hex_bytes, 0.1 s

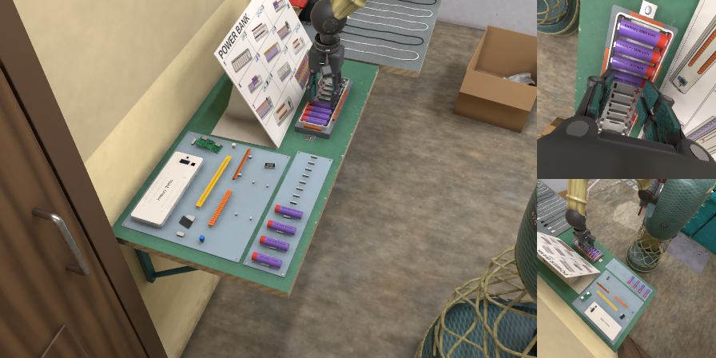R 123 868 1093, 0 100 0, -93 0 37, 48. Camera 926, -2 74 67, 100 3 0

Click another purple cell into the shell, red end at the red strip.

8007FF832800800800929
